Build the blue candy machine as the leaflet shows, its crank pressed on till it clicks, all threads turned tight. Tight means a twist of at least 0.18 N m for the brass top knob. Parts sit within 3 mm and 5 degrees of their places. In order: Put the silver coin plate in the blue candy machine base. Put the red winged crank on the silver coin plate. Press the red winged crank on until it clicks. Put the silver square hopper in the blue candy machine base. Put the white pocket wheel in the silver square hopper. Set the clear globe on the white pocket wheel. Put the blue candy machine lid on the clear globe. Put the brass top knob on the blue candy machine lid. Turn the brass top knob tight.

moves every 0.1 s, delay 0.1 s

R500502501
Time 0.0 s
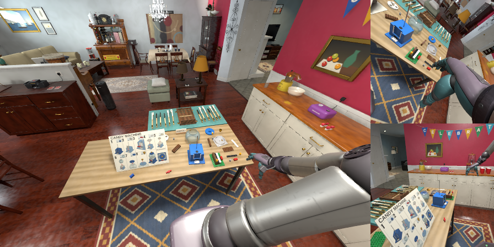C541 R601669346500600500480500598096t515488623i521606624m504606625r487607622l472604602e580549276

R496501503
R489500508
R477498515499498500500
R464495520499496500500
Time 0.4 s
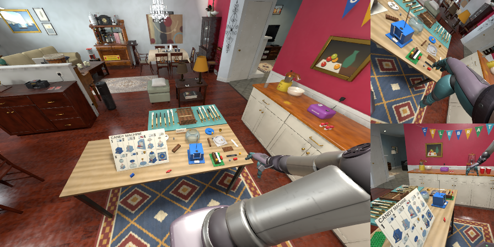C541 R599668348500600500479500598096t515488623i521606624m504606625r487607622l472604602e580549277

R451492525499494500500
R440490529499492500500
R434489532499490500500
R431489533499488500500
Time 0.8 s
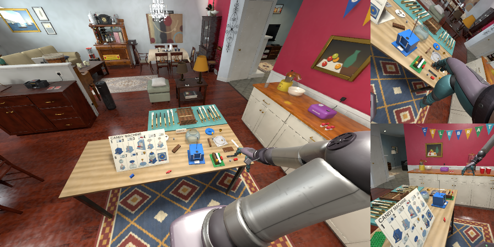C541 R582665355501600499472501596096t515488623i521606624m504606625r487607622l472604602e574546280

R430489533499487500500
R430489533499486500500
R430489534500487500500
R430489534500487501500
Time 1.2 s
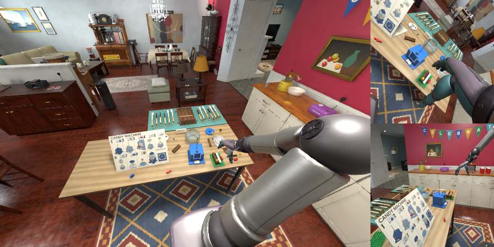C541 R558661366501600498458503591096t515488623i521606624m504606625r487607622l472604602e566543287

R430489534501488501500
R430490533501488501500
R434491531501490501500
R441492528501492501500
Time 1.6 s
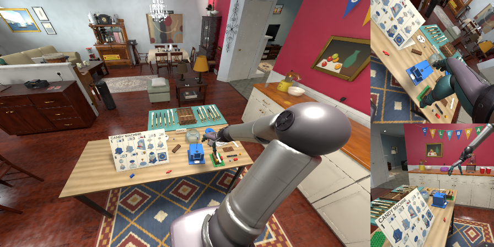C541 R534657377501600499446502584096t515488623i521606624m504606625r487607622l472604602e558542296

R454493522501495501500
R467495516501497501500
R481498510
R491500506
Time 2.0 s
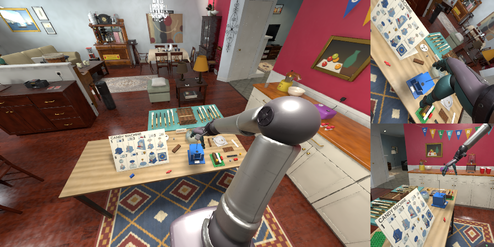C541 R518654384500600499440501580096t515488623i521606624m504606625r487607622l472604602e551543302

hold
hold
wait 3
R502503502
hold
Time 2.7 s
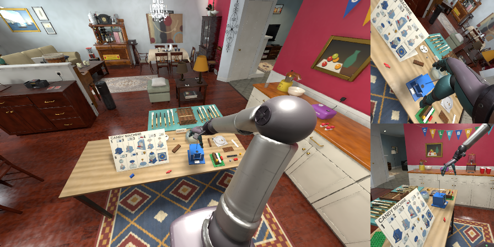C541 R517654384500600500440500580096t515488623i521606624m504606625r487607622l472604602e551543303

R502503503
hold
hold
R501502501
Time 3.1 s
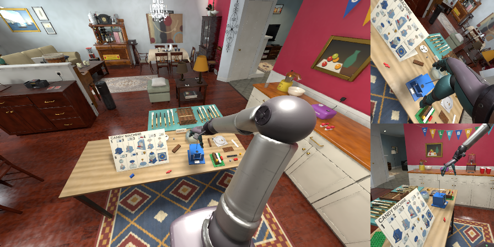C541 R517654385500600500440500580096t515488623i521606624m504606625r487607622l472604602e551543303

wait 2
B503503500
B509508500
R500502502 B517515500
B525521500
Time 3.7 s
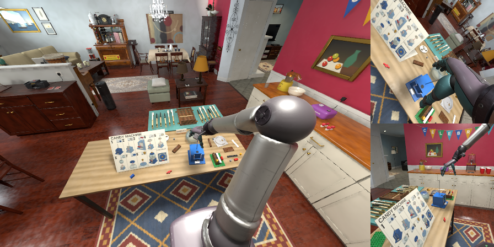C541 R517654385500600500440500580096t515488623i521606624m504606625r487607622l472604602e550543303

B530527500
B535533500
B540537500
B545541500
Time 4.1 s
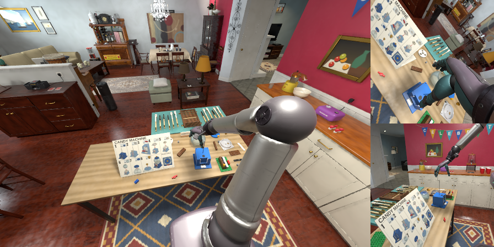C541 R517655384500600500440500580096t515488623i521606624m504606625r487607622l472604602e551543302

B548543500
B550545500
B551545500
B551545500
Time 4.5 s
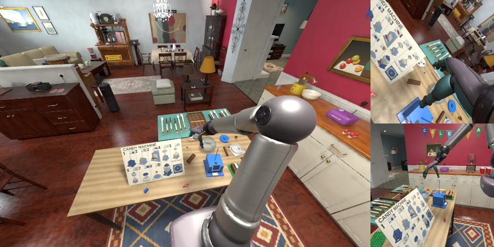C541 R517655384500600500440500580096t515488623i521606624m504606625r487607622l472604602e551543302

B550544500
B547542500
B543538500
B539534500
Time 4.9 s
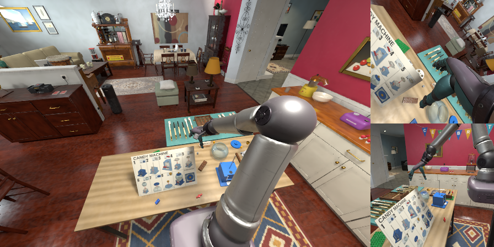C541 R517655384500600500440500580096t515488623i521606624m504606625r487607622l472604602e551543301

B533529500
B527524500
B520517500
B512511500
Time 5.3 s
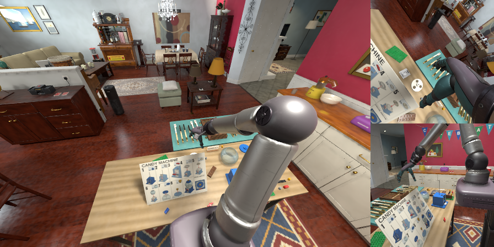C541 R518655383500600500440501580096t515488623i521606624m504606625r487607622l472604602e552543301

B505504500
hold
hold
hold
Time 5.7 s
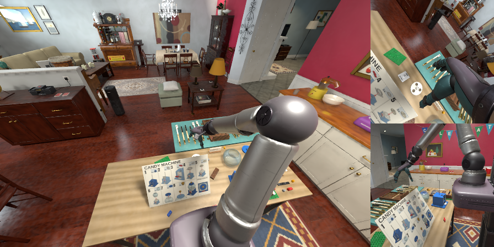C541 R518654383500600500440500580096t515488623i521606624m504606625r487607622l472604602e552543301

hold
hold
hold
hold
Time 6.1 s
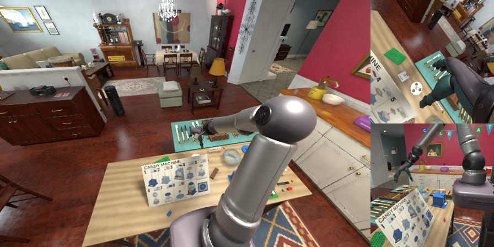C541 R517655384500600500440500580096t515488623i521606624m504606625r487607622l472604602e551543302

Rm500499500
Ri498500500m500485500r500492501l500499501
Ri496500500m500453485r500462496l502480507
Ri495500500m501445465r502437471l505448498
Rm502458453r502446450l507437471
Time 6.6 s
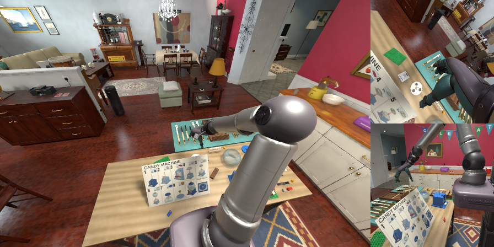C541 R517655384500600500440500580086t515488623i518605624m504573619r487581621l473592607e551543302

Ri498500500m502482464r502473451l505458452
Rr501495472l502486464
Rl500500482
Rr500501497l500501495
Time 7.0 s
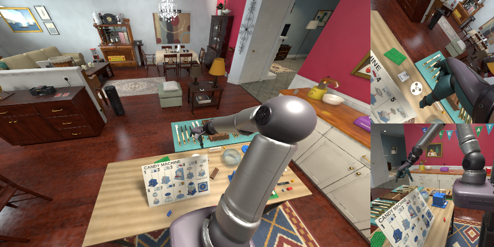C541 R517655384500600500440500580072t515488623i516605624m506544575r490540568l478538564e551543302

R497504501500499500500t500511501i500489501m500500499l501501496
R492509505499497501500
R485520511498493502500t500514501i500487501
R478532518496488504500t500512500i500487500
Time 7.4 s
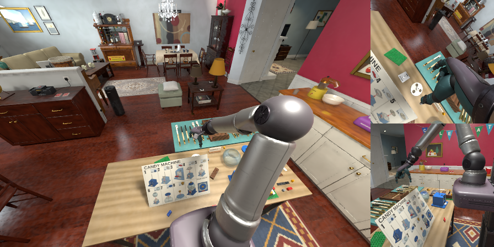C541 R516656385500600499439500579056t515498624i516595625m506544574r490541566l479539560e551544303

R474544524494482505500t500513500i500487500
R474555527492477507500t500513500i500488500
R476562528490474507500t500512500i500495500
R479566526489472507500t500503500i500495500
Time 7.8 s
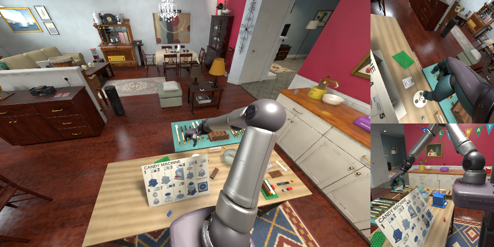C541 R507671393495599490423502564034t515513624i516580625m506544574r490541566l479539560e556556321

R481568523488471507500t500502500i500496500
R481569519488471507500t500502500
R482571514488471506500t500510499i500490499m500500499r500500499l500500499
R482574510488472505500t500502500i499499500m500500501r501500500l500499500
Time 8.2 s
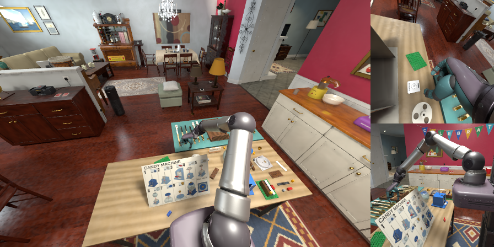C541 R500693400493596474406502534027t515517624i516575625m506544574r490541566l479539560e556584343

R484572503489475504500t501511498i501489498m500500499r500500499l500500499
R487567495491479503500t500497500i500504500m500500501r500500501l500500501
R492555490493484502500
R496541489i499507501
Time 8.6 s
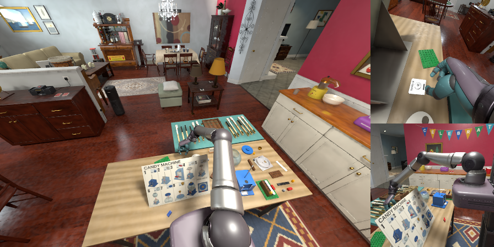C541 R495717400498592460400500506018t515523624i516570625m506544574r490540566l478539559e545617353

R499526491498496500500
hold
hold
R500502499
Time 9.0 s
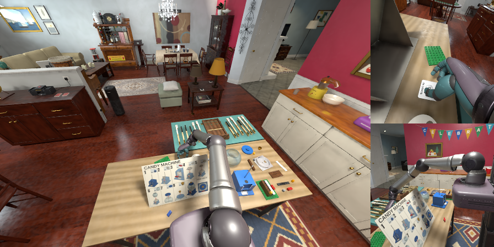C541 R494725398500590457400500500025t515519624i515575625m506544575r490541566l478539560e540629354

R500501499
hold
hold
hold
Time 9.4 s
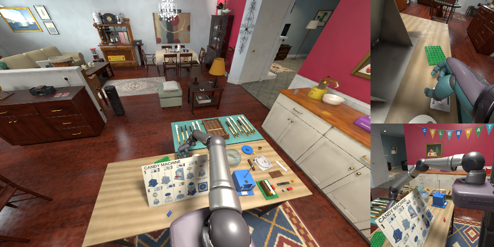C541 R494726398500591457400500500025t515519624i515575625m506544575r490541566l478539560e540629354

R501499500
R502494502500501500500
R504487505500504500500
R507478510500509501500
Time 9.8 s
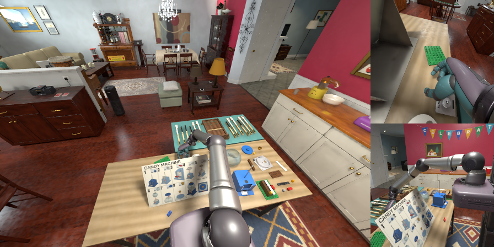C541 R494724398500591458400500501025t515519624i515575625m506544575r490541566l478539560e540629354

R510471514499514501500
R512466519497521501500
R514465522494526501500
R516466527492529503500
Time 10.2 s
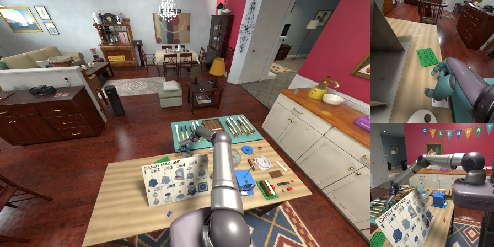C541 R497715403492590456402500519025t515519624i515575625m506544575r490541566l478539560e545622354

R518469532491528504500
R518474535491523504500
R517481535493518503500
R514488529495512502500
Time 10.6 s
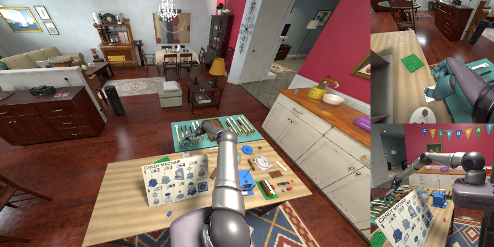C541 R502704414474584453412500548025t515519624i515575625m506544575r490541566l478539560e551618353

R511493521497507502500
R506496511
hold
hold
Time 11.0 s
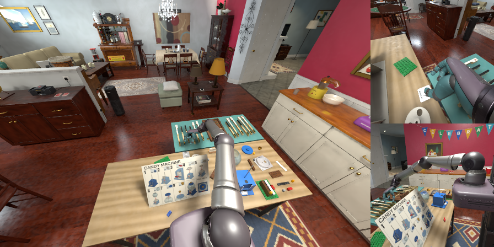C541 R505701421468582452416500555025t515519624i515575625m506544575r490541566l478539560e549625353

R500501499
hold
hold
hold
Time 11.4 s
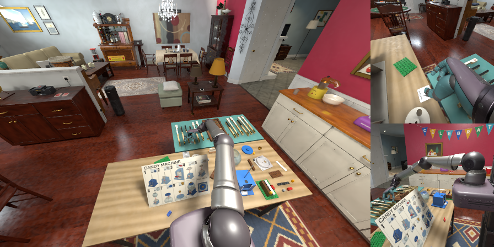C541 R505701421468582452416500555025t515519624i515575625m506544575r490541566l478539560e549626353

hold
hold
R500499497
R500499496
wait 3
